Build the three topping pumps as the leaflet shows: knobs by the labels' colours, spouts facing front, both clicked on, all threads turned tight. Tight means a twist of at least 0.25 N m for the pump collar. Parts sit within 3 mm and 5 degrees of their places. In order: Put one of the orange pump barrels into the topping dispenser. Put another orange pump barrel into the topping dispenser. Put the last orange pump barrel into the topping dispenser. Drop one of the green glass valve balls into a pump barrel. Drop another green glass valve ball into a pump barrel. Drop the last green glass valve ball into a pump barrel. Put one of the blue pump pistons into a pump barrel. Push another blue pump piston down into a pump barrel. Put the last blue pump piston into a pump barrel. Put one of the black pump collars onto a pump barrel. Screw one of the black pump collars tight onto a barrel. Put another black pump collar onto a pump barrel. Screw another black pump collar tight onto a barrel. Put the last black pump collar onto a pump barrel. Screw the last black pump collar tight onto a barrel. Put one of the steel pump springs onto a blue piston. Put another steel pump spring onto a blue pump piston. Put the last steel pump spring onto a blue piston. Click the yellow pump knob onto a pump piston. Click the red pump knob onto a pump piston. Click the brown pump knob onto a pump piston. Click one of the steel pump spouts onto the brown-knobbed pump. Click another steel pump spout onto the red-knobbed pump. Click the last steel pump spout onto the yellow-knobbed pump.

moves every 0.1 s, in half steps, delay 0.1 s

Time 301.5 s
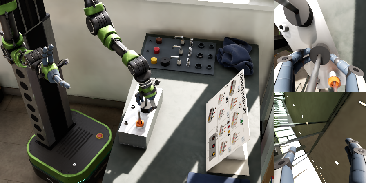C546 R420729506543431443458428556126t500425646i512574647m488574647e344795611 L497853571492599509567512427045t500532645i512468646m488470646e441786650

L501498504t500487497i500512498m500508499
L501496504t500496499i500504499m500503499
Lt500501500i500499500m500499500
L501492504t500502500i500498500m500498500
L502470508500500498500t500503500i500497500m500497500
L504446518498496499500t500504500i500496500m500497500
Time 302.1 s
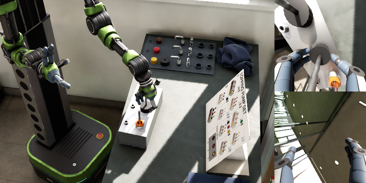C546 R420729506543431443458428556126t500425646i512574647m488574647e344795611 L497853572492599509567512427050t500534645i512466647m488467646e441786651

L512434551497484497500t500512500i500489500m500487500
L519436590495472495500i500490500
L527452623495462495500i500492500m500491500
L532470642494456493500
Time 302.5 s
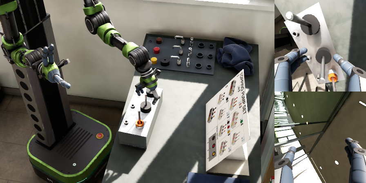C546 R420729506543431443458428556126t500425646i512574647m488574647e344795611 L499843580493600506574509433071t500545645i512457647m488456646e439789656

L534486650494452493500
L534496652496450493500
L534500650498448492500
L533502646498448492500
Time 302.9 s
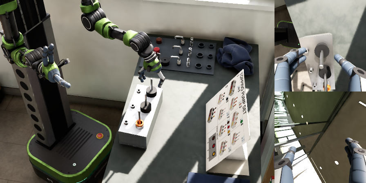C546 R420729507543431443459428556126t500425646i512574647m488574647e344795611 L505841603496600501589504454074t500546645i512454647m488455646e432794670

L532504644498448492500
L532506642501448494500
L531510639501448496500
L531510637501448498500
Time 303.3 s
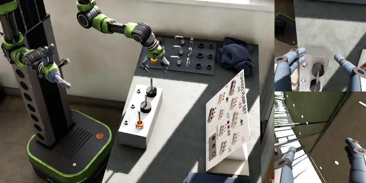C546 R420729507543431443459428556126t500425646i512574647m488574647e344795611 L511841626499600499598501481074t500546645i512454647m488455646e426796680

L530512635501448498500
L530514633502448500500
L529518631502446500500
L529520631502446500500
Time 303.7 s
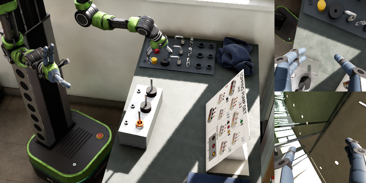C546 R420729507543431443459428556126t500425646i512574647m488574647e344795611 L516844647500600499599500510074t500546645i512454647m488455646e422797684

L529522631502446500500
L529522629502448500500
L531524628502448500500
L531526628502448500500
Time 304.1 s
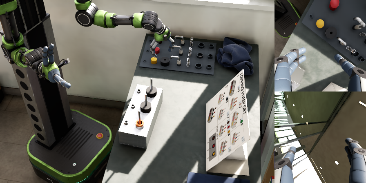C546 R420729507543431443459428556126t500425646i512574647m488574647e344795611 L521847668500600499592500539074t500546645i512454647m488455646e422797685

L532526632502448500500
L530528633500448500500
L530528635502448500500
L529532631502448500500
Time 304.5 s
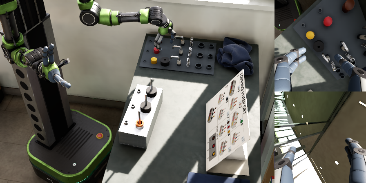C546 R420729507543431443459428556126t500425646i512574647m488574647e344795611 L527852688500600499577501563074t500546645i512454647m488455646e427796686

L525536613502456500500
L519538588502466500500
L511528553502480500500
hold
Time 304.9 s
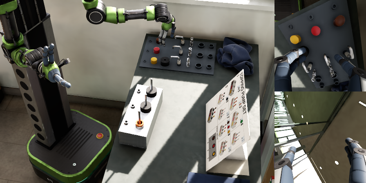C546 R420729507544431443459428556126t500425646i512574647m488574647e344795611 L531858706500600499560501580074t500546645i512454647m488455646e434795688

hold
L499500502500498498500
L498498500
hold
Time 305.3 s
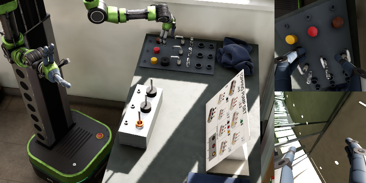C546 R420729507543431443459428556126t500425646i512574647m488574647e344795611 L532859708500600500558500581074t500546645i512454647m488455646e435795689

B500499500
B504491500
B509477500
B515463500
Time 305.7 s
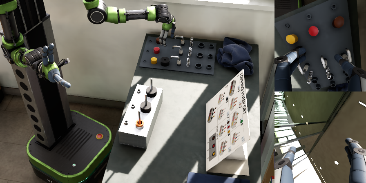C546 R420728506543430443459428556126t500425646i512574647m488574647e344795610 L531860706500600499558501582074t500546645i512454647m488455646e435795687

B518456500
B518456500
B514464500
B508480500
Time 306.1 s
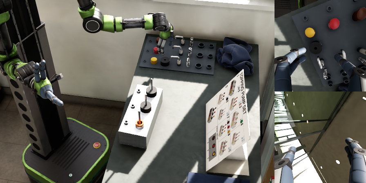C546 R416730483543431442459428555126t500425646i512574647m488574647e341795591 L527859685500600500558500582074t500546645i512454647m488455646e431795669

hold
hold
L502506516498500500500
hold
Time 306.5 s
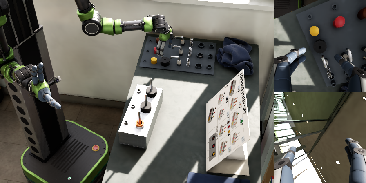C546 R416728484544430443458428556126t500425646i512574647m488574647e339795587 L527859684500600499558501582074t500546645i512454647m488455646e430795664

hold
L497492486
hold
hold
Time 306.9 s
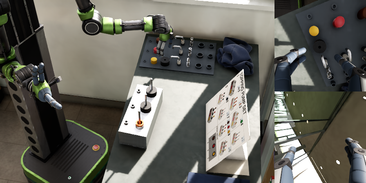C546 R415730481543431442459428555126t500425646i512574647m488574647e339795586 L527859682500600500558500581074t500546645i512454647m488455646e430795664

hold
hold
hold
hold
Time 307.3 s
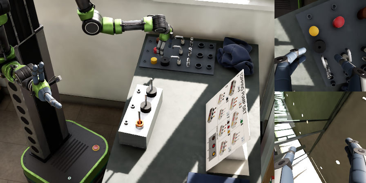C546 R416729483543430443459428556126t500425646i512574647m488574647e339795586 L527859684500600500558500582074t500546645i512454647m488455646e430795664

hold
L498516499t500495500i500504500m500504500
L496538499t500494500i500505500m500505500
L496568501i500505500m500505500
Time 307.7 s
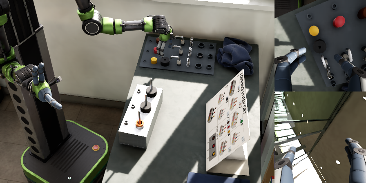C546 R416729482543431443459428556126t500425646i512574647m488574647e339795586 L527860683500600500558500582071t500544645i512456647m488456646e431795664

L496586499t500495500i500505500m500505500
L498586499t500495500i500505500m500505500
L498572499t500495500i500505500m500505500
L498546499t500495500i500505500m500505500
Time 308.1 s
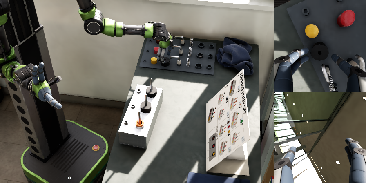C546 R416729482543431443459428556126t500425646i512574647m488574647e339795586 L526873683500600500558500582058t500538645i512462647m488462646e433794664

Lt500495500i500505500m500505500
Lt500495500i500505500m500505500
Lt500495500i500505500m500505500
Lt500499500i500501500m500501500
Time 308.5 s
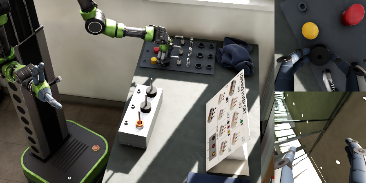C546 R416729482543431443459428556126t500425646i512574647m488574647e339795586 L527877683500600500558500582049t500533645i512467647m488467647e434794664

Lt500493499i500505499m500505499
Lt500486497i500510498m500510498
Lt500482495i500514497m500513497
Lm500513497
Lt500483495i500515497m500515497
hold
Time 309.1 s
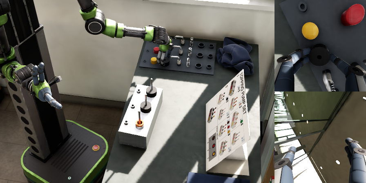C546 R416729482543431443459428556126t500425646i512574647m488574647e339795586 L526877683500600500558500582046t500531645i512467647m488468646e434794664

L498498499
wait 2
L495488503
L491478506500498500500
L491462506500496500500
L492446502500494500500
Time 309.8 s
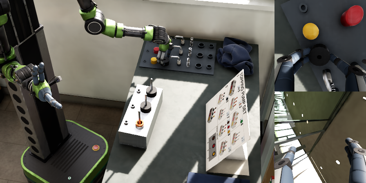C546 R416729482543431443459428556126t500425646i512574647m488574647e339795586 L526876683500600500558500582046t500531645i512467647m488468646e433794664

L494420493500494500500
L493394481500494500500
L491376461
L485372444
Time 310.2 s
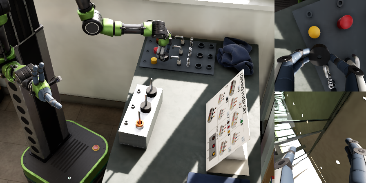C546 R416729482543431443459428556126t500425646i512574647m488574647e339795586 L525863682500600500555500584046t500531645i512467647m488468646e429795664

L480380423500502500500
L476390407500506500500
L474404391500512500500
L470416382499516502500
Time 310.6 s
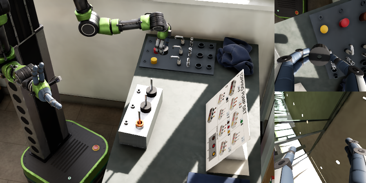C546 R415729482543431443459428556126t500425646i512574647m488574647e339795586 L523846672501600500555499583046t500531645i512467647m488468646e427796662

L470430374499518502500
L468440368499520502500
L469450363498522500500
L469458361498522500500
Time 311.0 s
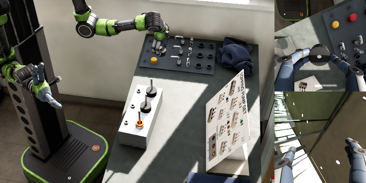C546 R415729482543431443459428556126t500425646i512574647m488574647e339795586 L518833650500600500564500577046t500530645i512467647m488468646e425796658

L467464360500524500500
L467468360500524500500
L466472358498524500500
L466474358498522500500
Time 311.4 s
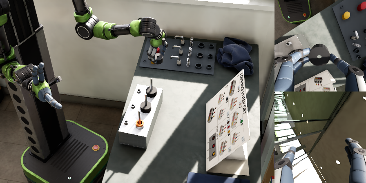C546 R415729482543431443459428556126t500425646i512574647m488574647e339795586 L513828630500600501572499569046t500530645i512467647m488468646e426795655

L466478358498522500500
L466480358498520500500
L466482356498520500500
L466484356498518500500
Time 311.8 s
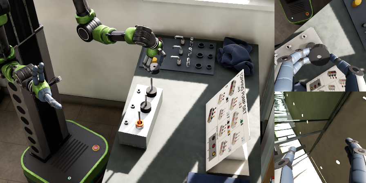C546 R415729482543431443459428556126t500425646i512574647m488574647e339795586 L508824607500600500580499560046t500530645i512467647m488468646e429794648

L466486356500518500500
L466488358500516500500
L466490358498516500500
L466492356498514500500
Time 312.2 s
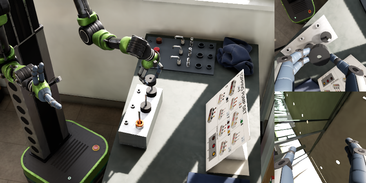C546 R415729482543431442459428556126t500425646i512574647m488574647e339795586 L503822584501600501586499552046t500530645i512467647m488468646e433791637

L466492356498512500500
L466494356498510500500
L466494358498510500500
L467496362498508500500
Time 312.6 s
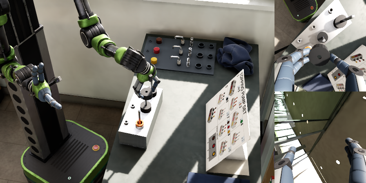C546 R415729482543431442459428556126t500425646i512574647m488574647e339795586 L498821561500600500589499546046t500530645i512467647m488468646e436785624

L473506385498506500500
L478514415
L486514450
hold
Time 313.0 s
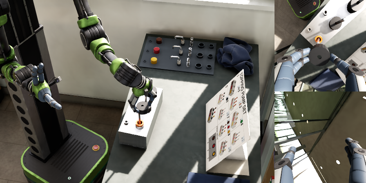C546 R415729482543431442459428556126t500425646i512574647m488574647e339795586 L493822541500600500591500542046t500530645i512467647m488468646e438776610

hold
hold
hold
hold
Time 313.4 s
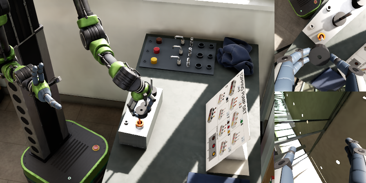C546 R415729482543431443458428556126t500425646i512574647m488574647e339795587 L492823538500600500591500542046t500530645i512467647m488468646e438774608

hold
hold
L501498504
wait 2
L494504520
L489510533
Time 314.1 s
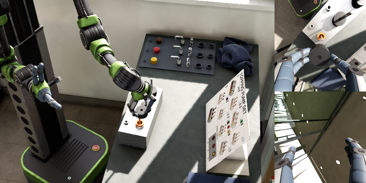C546 R415729482543431443458428556126t500425646i512574647m488574647e339795587 L493823538500600500591500542046t500530645i512467647m488468646e438774608

L482514547
L481518550500498500500
L485532541500484500500
L491550525500464500500
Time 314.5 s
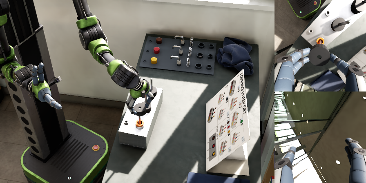C546 R415729482543431443458428556126t500425646i512574647m488574647e339795587 L490826544500600500590500543046t500530645i512467647m488468646e436779613

L496568511500432500500
L499580504500404502500
L501586504502386500500
L499586506502380500500
